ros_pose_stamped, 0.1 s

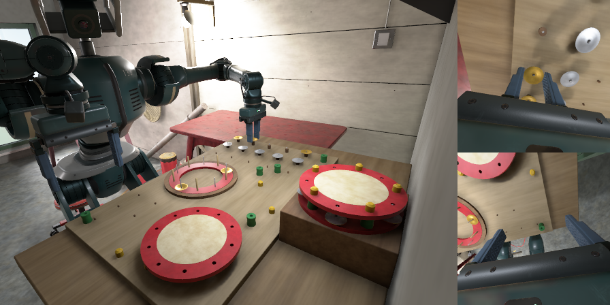R 375 -198 164, 0 0 -100, 0 -100 0, 110. L 352 393 46, 1 0 -100, 0 -100 0, 35. Base. Camera 869 -348 376, -60 69 -40, 77 64 -5
right_pose: {position: {x: 0.3746, y: -0.1982, z: 0.1636}, orientation: {x: -1.000, y: 0.000, z: 0.000, w: 0.001}}
right_gripper: {position: 0.1100}
left_pose: {position: {x: 0.3519, y: 0.3929, z: 0.0462}, orientation: {x: 1.000, y: 0.000, z: 0.003, w: 0.001}}
left_gripper: {position: 0.0348}
base: {forward: 0.0000, left: 0.0000, turn_left: 0.000}

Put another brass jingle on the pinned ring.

right_pose: {position: {x: 0.3745, y: -0.1983, z: 0.1636}, orientation: {x: -1.000, y: 0.000, z: 0.000, w: 0.001}}
left_pose: {position: {x: 0.3506, y: 0.3822, z: 0.0642}, orientation: {x: 1.000, y: 0.000, z: 0.004, w: 0.002}}
left_gripper: {position: 0.0258}
base: {forward: -0.0003, left: -0.0001, turn_left: 0.000}
